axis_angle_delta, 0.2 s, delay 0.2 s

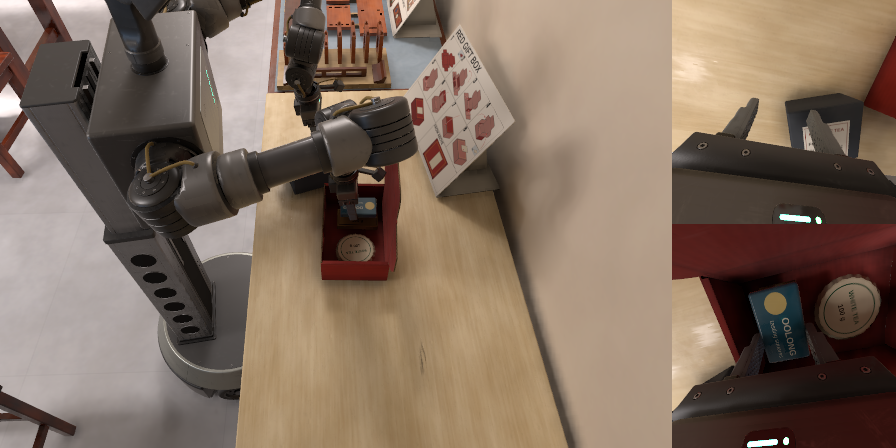R 433 -60 69, 16 -4 -99, -17 -99 1, 57. L 381 198 102, 17 -3 -98, -19 -98 0, 68. Base. Camera 271 -781 1028, 9 57 -82, 99 -17 0

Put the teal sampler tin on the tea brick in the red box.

right position: 0.0 0.0 -3.4; rotation: 0.02 -0.30 0.95 0.5; gripper: 6.8
left position: 0.0 0.0 0.0; rotation: -0.70 -0.62 0.36 0.1
base: 0.0 0.0 0.0
